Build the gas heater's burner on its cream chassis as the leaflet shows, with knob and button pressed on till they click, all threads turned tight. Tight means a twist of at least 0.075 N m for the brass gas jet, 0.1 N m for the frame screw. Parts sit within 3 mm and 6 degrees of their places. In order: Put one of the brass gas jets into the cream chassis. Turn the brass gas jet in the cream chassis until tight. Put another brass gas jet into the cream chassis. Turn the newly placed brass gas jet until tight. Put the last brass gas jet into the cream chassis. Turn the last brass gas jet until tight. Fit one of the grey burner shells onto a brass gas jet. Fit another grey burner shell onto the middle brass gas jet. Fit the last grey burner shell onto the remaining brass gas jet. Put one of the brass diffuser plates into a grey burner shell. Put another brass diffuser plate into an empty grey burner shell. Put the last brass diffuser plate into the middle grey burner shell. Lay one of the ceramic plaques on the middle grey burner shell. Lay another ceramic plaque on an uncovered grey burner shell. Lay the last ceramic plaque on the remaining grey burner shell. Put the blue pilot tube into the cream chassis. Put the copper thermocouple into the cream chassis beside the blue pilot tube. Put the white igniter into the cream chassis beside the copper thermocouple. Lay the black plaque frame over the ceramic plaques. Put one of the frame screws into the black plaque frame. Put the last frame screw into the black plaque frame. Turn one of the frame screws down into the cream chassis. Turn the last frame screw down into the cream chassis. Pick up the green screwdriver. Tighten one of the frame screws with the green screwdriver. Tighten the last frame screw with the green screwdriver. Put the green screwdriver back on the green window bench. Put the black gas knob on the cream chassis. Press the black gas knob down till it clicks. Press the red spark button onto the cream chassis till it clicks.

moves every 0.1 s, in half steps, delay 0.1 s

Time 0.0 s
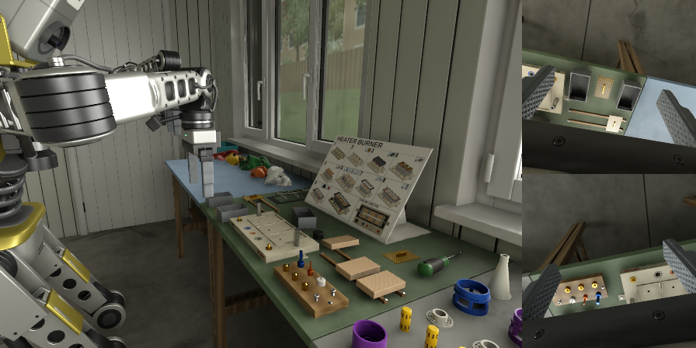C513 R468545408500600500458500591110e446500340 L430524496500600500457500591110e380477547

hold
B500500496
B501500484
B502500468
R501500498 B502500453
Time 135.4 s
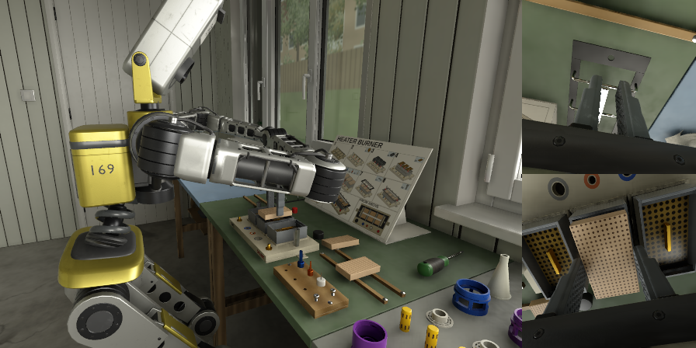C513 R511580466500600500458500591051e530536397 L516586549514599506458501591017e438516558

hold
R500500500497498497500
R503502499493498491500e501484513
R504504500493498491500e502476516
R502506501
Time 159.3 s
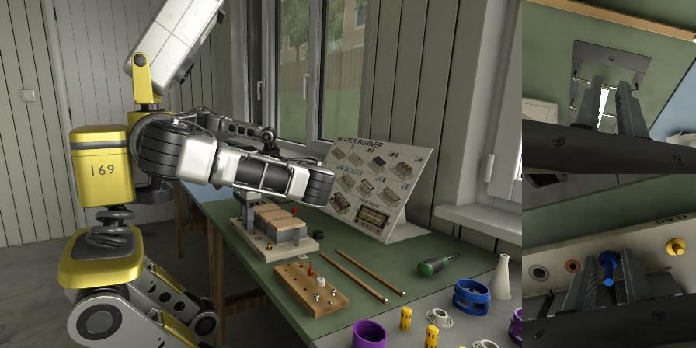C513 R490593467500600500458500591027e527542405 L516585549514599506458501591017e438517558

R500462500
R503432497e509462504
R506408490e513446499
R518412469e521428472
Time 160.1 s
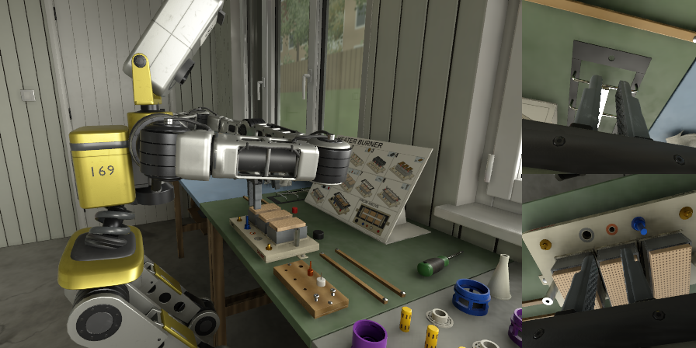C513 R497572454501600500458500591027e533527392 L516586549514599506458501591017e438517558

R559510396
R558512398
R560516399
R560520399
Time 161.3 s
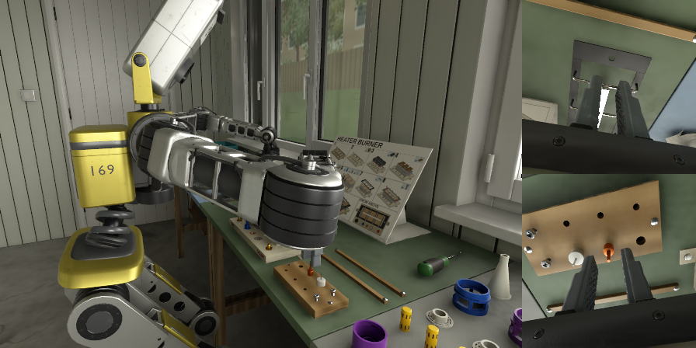C513 R528587403500600500458500591027e512528333 L516585549514599506458501591017e438517558

R500500500
hold
R500504500
R500516500
R500528500
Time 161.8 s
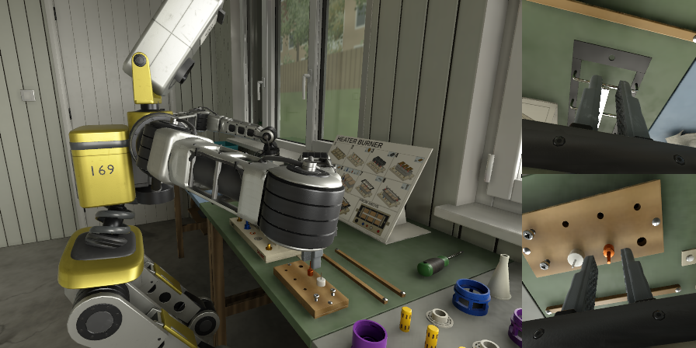C513 R528587403500600500458500591027e512528333 L516585549514599506458501591017e438517558

R500530500
R500524500
hold
hold
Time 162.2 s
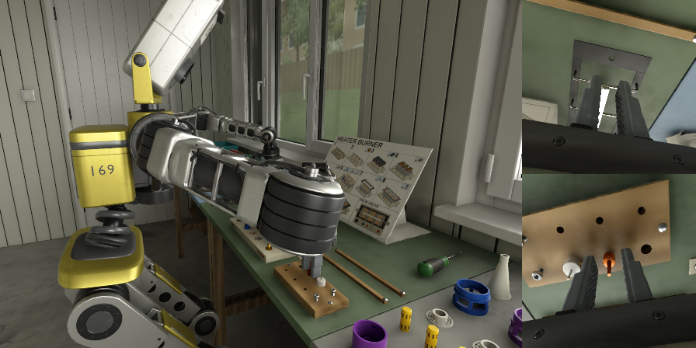C513 R528593403500600500458500591027e512530333 L516585549514599506458501591017e438517558

R500500500
hold
R500500500500500500482
hold
hold
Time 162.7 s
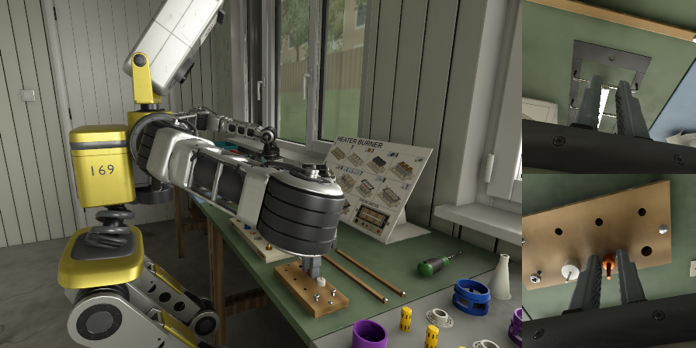C513 R528594403500600500458500591012e512530333 L516585549514599506458501591017e438517558

hold
R500486500
R499458502500500500497
R488440521500500500497
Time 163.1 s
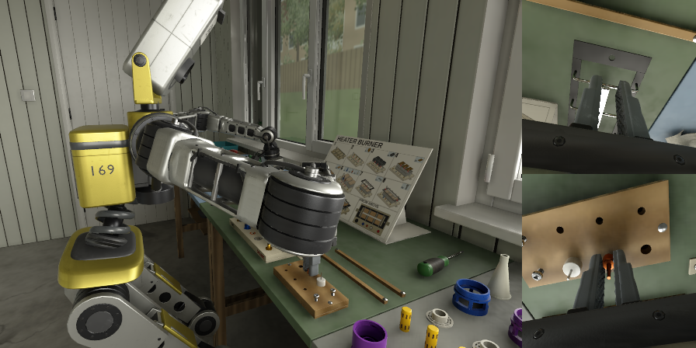C513 R528591403500600500458500591012e512530333 L516585549514599506458501591017e438517558

R465444557500500500504
R447460589
R437476602
R434488605
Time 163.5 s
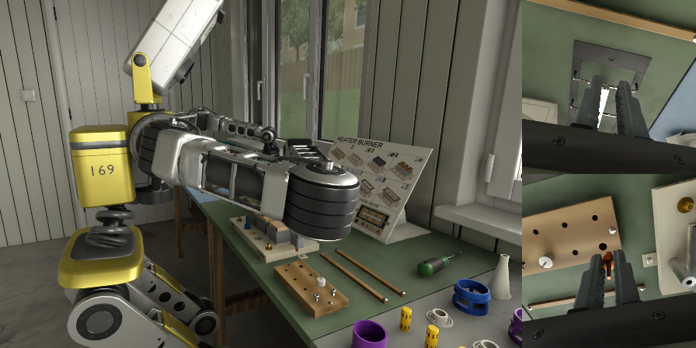C513 R520581417500600500458500591012e519530342 L516585549514599506458501591017e438517558

R436498606
R436504606e540512635
R436510606
R437516602
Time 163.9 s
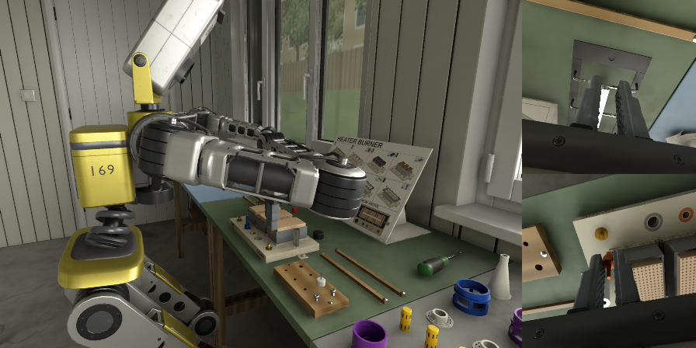C513 R506581439500600499458501591012e530533369 L516585549514599506458501591017e438517558

R443524592
R456530571
R475534544
R488530519
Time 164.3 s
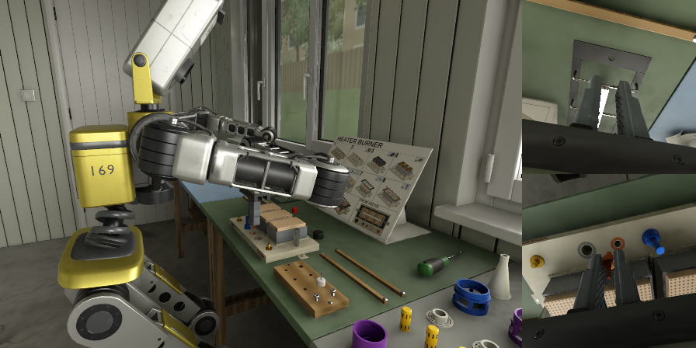C513 R495586456500600500458500591012e531538393 L516585549514599506458501591017e438517558

hold
R500504500
hold
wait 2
R500502500
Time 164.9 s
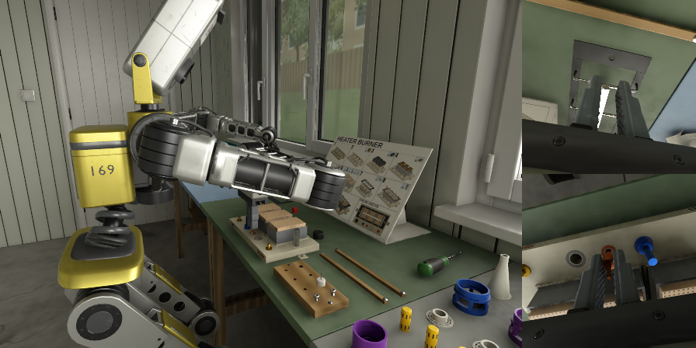C513 R494589458500600500458500591012e530540395 L516585549514599506458501591017e438517558

R500506500
R500510500
R500512500
R500512500
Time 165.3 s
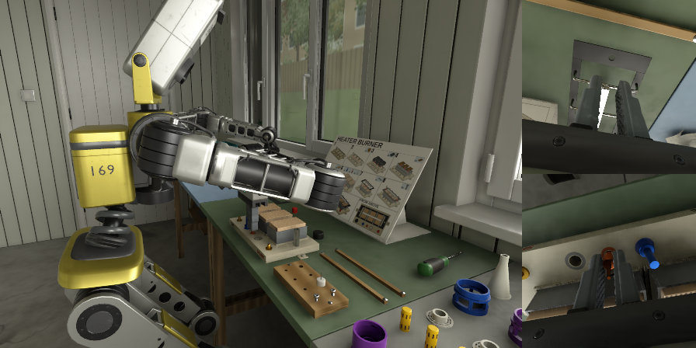C513 R494590458500600500458500591012e530541395 L516585549514599506458501591017e438517558

R500510500
R500510500
R500510500
hold
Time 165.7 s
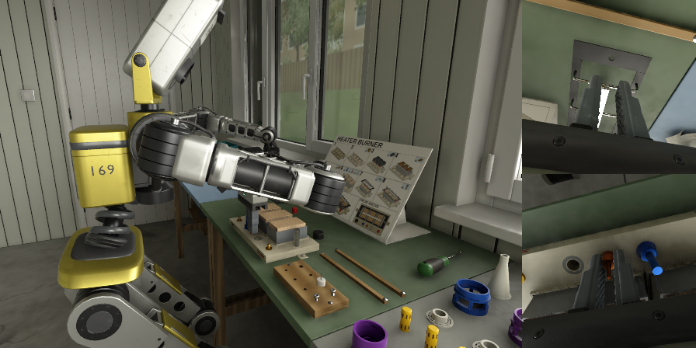C513 R494593458500600500458500591012e529542395 L516585549514599506458501591017e438517558

hold
R500502500498500499518
hold
hold
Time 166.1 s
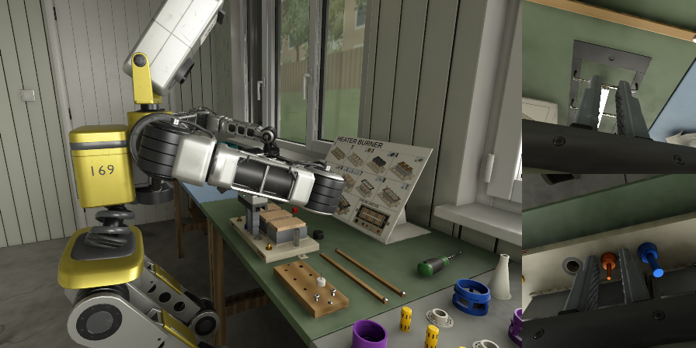C513 R494593458500600499458501591030e529542395 L516585549514599506458501591017e438517558

hold
R500496500
R500476500
R501450498
R506426490
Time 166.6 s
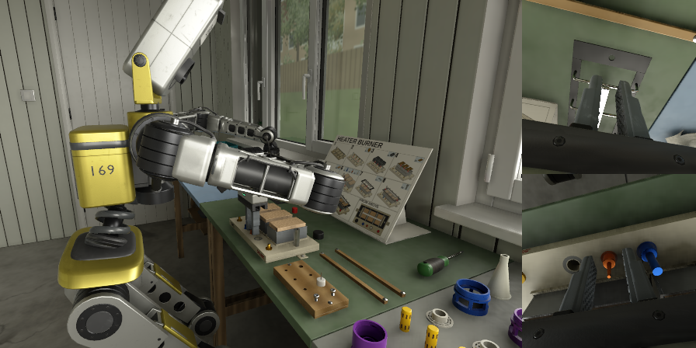C513 R494591458500600499458501591030e529541395 L516585549514599506458501591017e438517558

R516416476e517436479
R531438446e518434436
R548470418500500500500e509456398
R556492404
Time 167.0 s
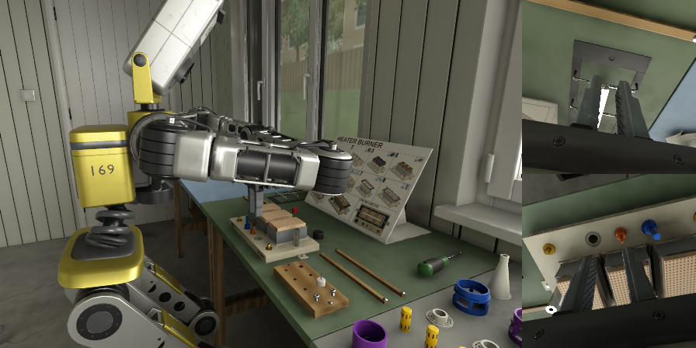C513 R497576452501600500458501591030e533530390 L516585549514599506458501591017e438516558

R557500402
R557506402
R559510403
R559512403
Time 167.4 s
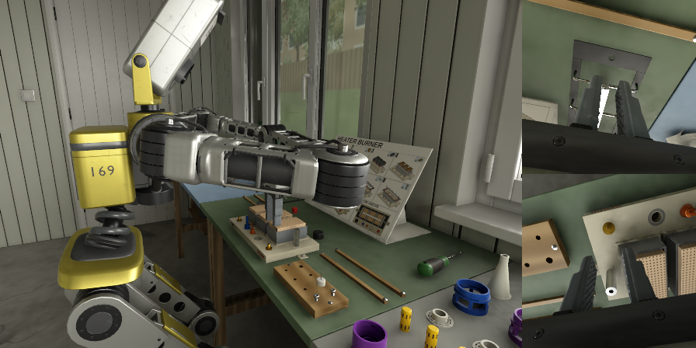C513 R510576431500600500458500591030e530528362 L516585549514599506458501591017e438517558

R557516402
R556518404
R555522406
R552526415
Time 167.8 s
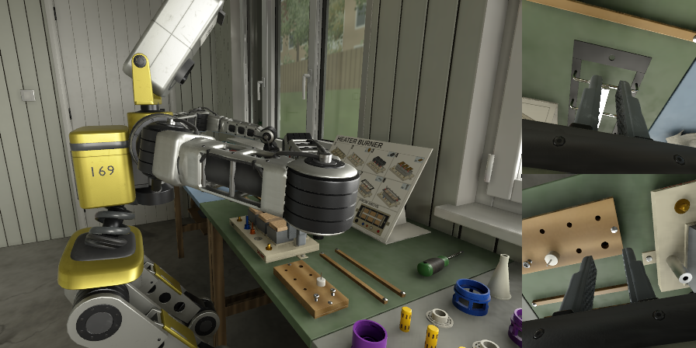C513 R522579411500600500458500591030e517527339 L516585549514599506458501591017e438517558

R543530427
R527530451
R514528473
R505518491
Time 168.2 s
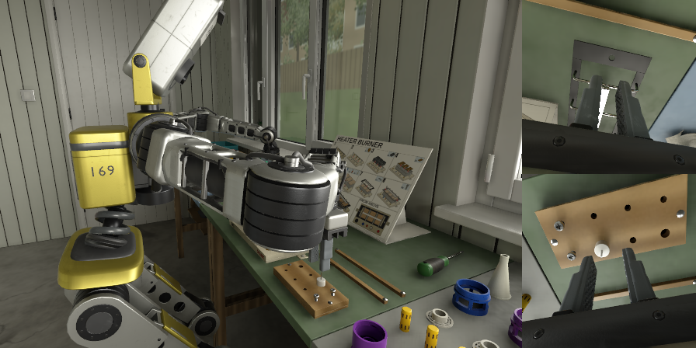C513 R531585395500600500458500591030e507526328 L516585549514599506458501591017e438517558

R503506499
hold
R500500500
R500502500
R500512500
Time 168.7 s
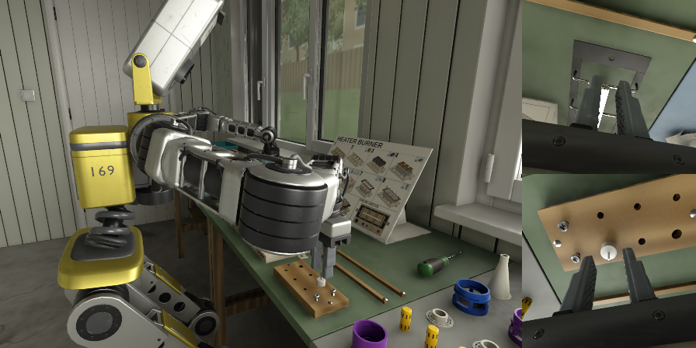C513 R532587394500600500458501591030e506526327 L516585549514599506458501591017e438517558

R500522500
R500528500
R500528500502500501500
R500518500
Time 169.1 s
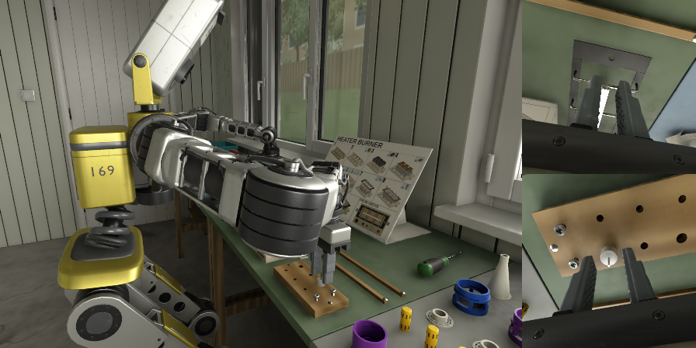C513 R532591394500600500458501591030e506527327 L516585549514599506458501591017e438517558

hold
R500500500
hold
R500500500500500500485 L500500500500502500519
hold
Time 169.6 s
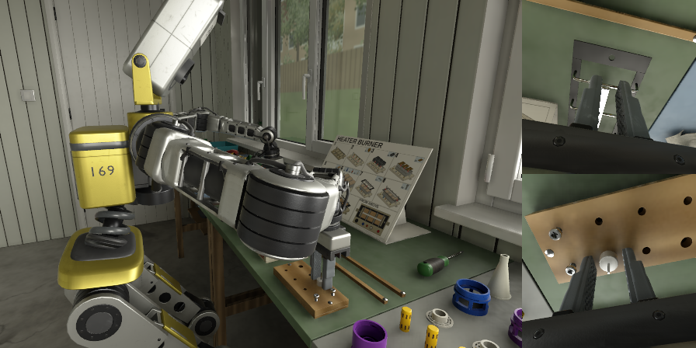C513 R532593394500600500458500591030e506528327 L516585549514599506458501591017e438517558

hold
R500500500500500500495
R500496500 L502500501
R500474500 L517492506501498498500
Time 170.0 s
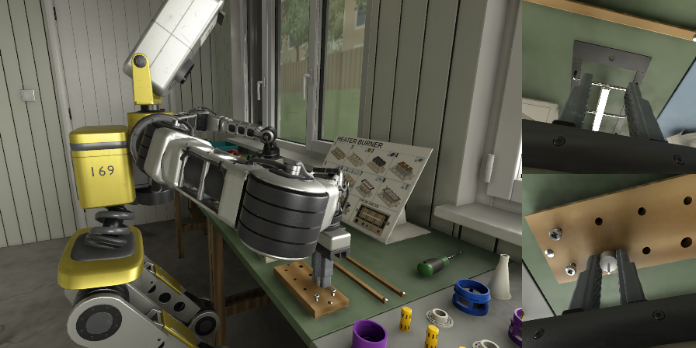C513 R532593394500600500458500591018e506528327 L516585549514599505459501591036e438517558

R498448506 L535482515503498497500
R477444538 L556484526504500495500
R454456575 L573496532503500493500
R441474597e568510569 L580510537503500493500e562506472
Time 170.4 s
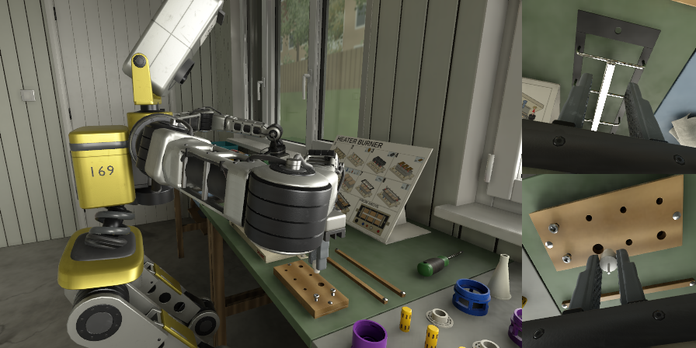C513 R527583402500600500458500591018e511527331 L527583554517598507459500591036e446517554

R438488605500500500500 L578516536505500493500
R437498604 L564530529505500493500
R435504604 L548546520505500493500
R436508606 L527546513
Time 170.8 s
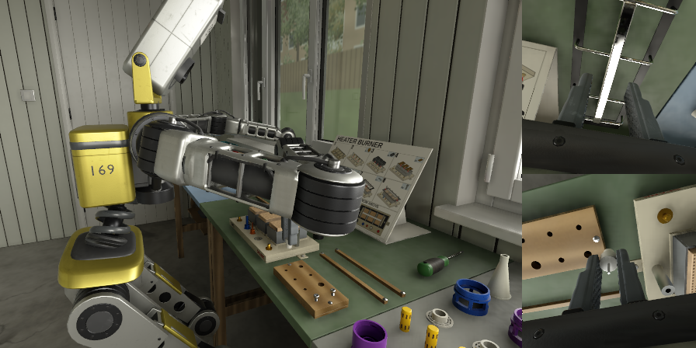C513 R515581421501600500458500591018e522530347 L539588560521597510458500591036e456520549

R437512604 L510536506
R442516596e526520623 L501520503
R449520583e512516608
R465524559
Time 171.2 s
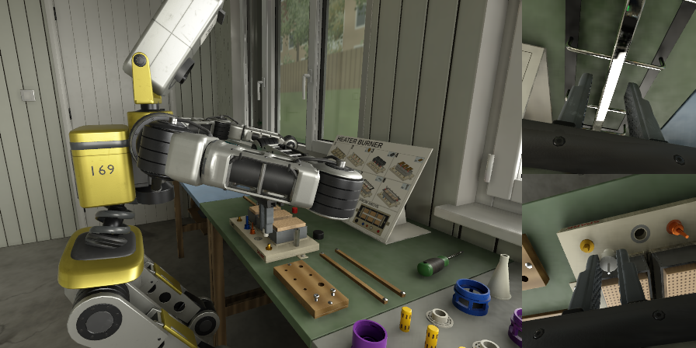C513 R501585444500600500458501591018e531536379 L542594561522597511459499591036e460524546

R479528533
R491520514500500500500
hold
hold
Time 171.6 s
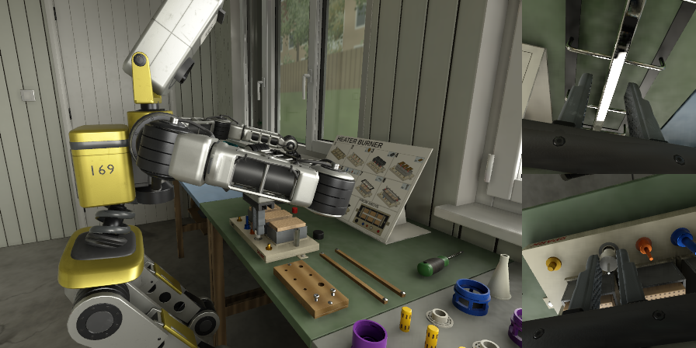C513 R498589449501600500458500591018e531539385 L542594561522597511459499591036e460524546

hold
hold
R500502500
R500504500502500501500
R500508500
